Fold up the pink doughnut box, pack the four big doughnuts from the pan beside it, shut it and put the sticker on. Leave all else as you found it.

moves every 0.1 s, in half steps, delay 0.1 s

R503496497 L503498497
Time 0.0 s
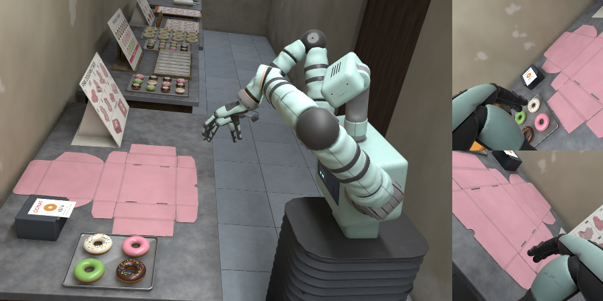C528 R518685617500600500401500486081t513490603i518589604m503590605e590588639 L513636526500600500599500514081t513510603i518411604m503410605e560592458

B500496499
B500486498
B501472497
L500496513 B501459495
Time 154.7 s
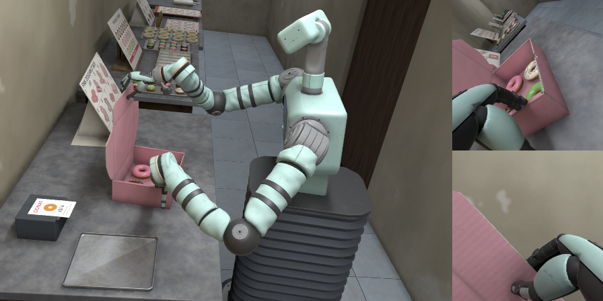C528 R434639589448585504415448507004t513530605i518547606m504546605e509657636 L473698535498600508524508403081t513512603i518410604m503408604e531673463

R523504502502500522500t500505499i500496499m500500499e514520527 Li500499499
R523508502502500522500t501510496i499493497m500500498e514518527
R524510501502500524500t501515495i499490497m500498498e516522526
R523514502500500526500i499489495m500496498e517524527
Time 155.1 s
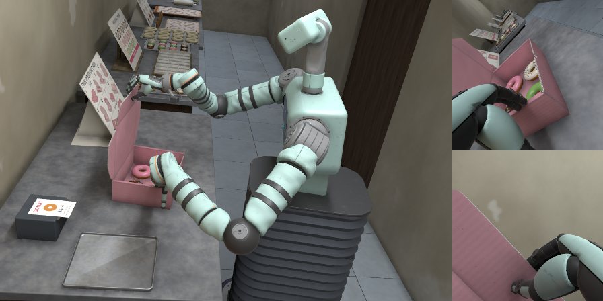C528 R438640589435576505425435506002t513532605i518547606m504546605e512661641 L473698535498600507523508403081t513512603i518409603m503408604e531673464

R521518501502500527500i499489496e520524528 Lm501502500
R520526502503500529500i499490496e522524526 L501500502
R517532502503500529500m500495498e523524528 Lm502502500
R513536503503500529500e522522526
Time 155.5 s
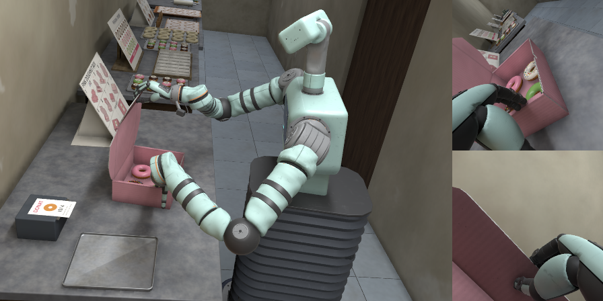C528 R443643588420560506440420505000t513536603i517547605m503547605e516666647 L473698535498600507523508403081t513512603i518409603m503408604e531673464

R510540502504500530500t501506497m501492496e522520524
R505544503504500533500e522520521 Lm501502501
R501546502502500534500e520518515
R497550503502500534500t500504499i499487495
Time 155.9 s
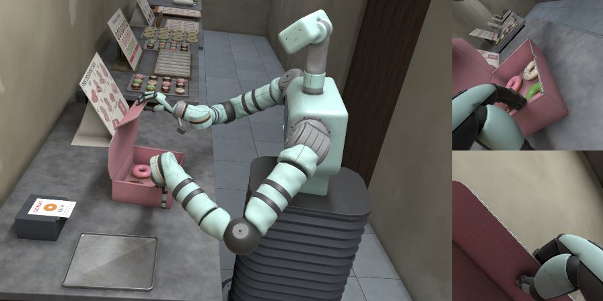C528 R445649588408539508462408503000t513538602i517548606m504548606e521671652 L473698535498600507523507403081t513512603i518409603m504408604e531673464

R491548502502500534500
R485548504503500536500
R483544504503500536500t500509497i500489496 Lm500502501
R487532503502500522500m500492497
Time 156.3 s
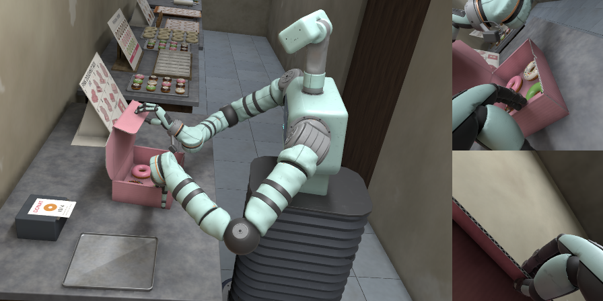C528 R443657588401511509489401501002t513534604i517548606m504550606e524675652 L473698535498600507523507403081t513512603i518409603m504408604e531673464

R494520502
hold
Rt500506498
Rt500505498i500488496m500491496 Lt500496501i500501501m500504501
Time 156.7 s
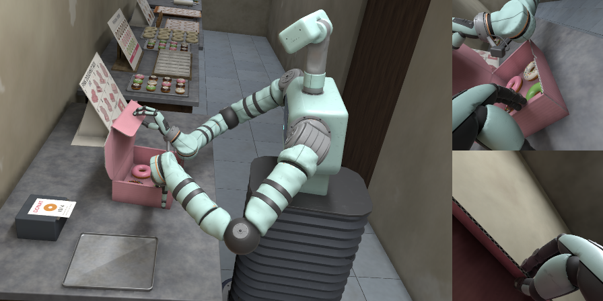C528 R442659588400503509497400500003t513536603i517551607m504552607e524676649 L473698535498600507523508403081t513512603i518409603m504408604e531673464

R497506503t500502500i500496499m500497499 Lt500491502i500507503m500509501
R498504501t500499500i500501500m500501500 Lt500488502i500511503m500512501
R501500502m500501500 Lt499492501i500511502
R507494502t500498500i499500500m500501500 Lt499490500i500511500m500510501
